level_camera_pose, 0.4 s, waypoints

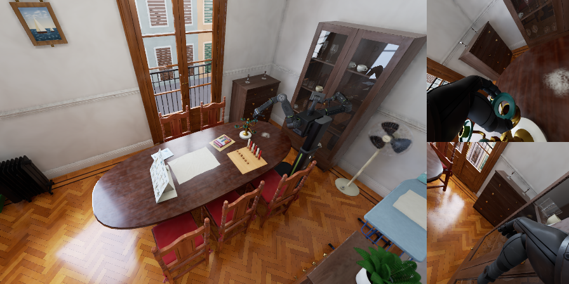R 1538 1154 2127, 0 100 0, -52 0 85, 81, tips 13 -10 103, 18 89 104, 3 90 105, -11 90 102, -24 88 86. L 565 1248 1855, -5 100 -1, -22 -2 -98, 51, tips 13 -7 105, 20 -71 106, 5 -71 105, -9 -36 47, -18 -35 42. Base. Camera 1497, 2 66 75, 100 -3 0
R885789782500600500448500585081t500500500i500500500m500500500r500500500l500500500 L641812714495600499478498402051t500500500i500500500m500500500r500500500l500500500 B500500500

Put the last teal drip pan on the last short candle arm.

L641813713496600500478499402036t500484499i500507500m500508499
